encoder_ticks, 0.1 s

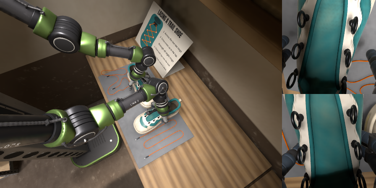R joints -7 15 65 -40 -88 -77, 546 -235 64, 0 0 -100, 2 100 0, 77, tips 0 -45 146, 12 51 147, -12 48 147. L joints -24 33 40 14 -103 24, 541 -8 68, 12 0 -99, -99 -1 -12, 122, tips 0 70 146, 12 -69 147, -12 -69 147. Torso joints 792. Base. Camera 356 -367 800, 19 36 -91, 88 -47 0
1968,2220,2793,1597,1050,1168,77,0,-45,146,12,51,147,-12,48,147,1770,2420,2501,2202,881,2322,122,0,70,146,12,-69,147,-12,-69,147,792,0,0,2048

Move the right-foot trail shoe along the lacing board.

1968,2219,2795,1597,1049,1167,63,0,-20,142,12,28,146,-12,25,145,1770,2436,2461,2201,903,2316,123,0,70,146,12,-70,147,-12,-70,147,793,0,0,2048
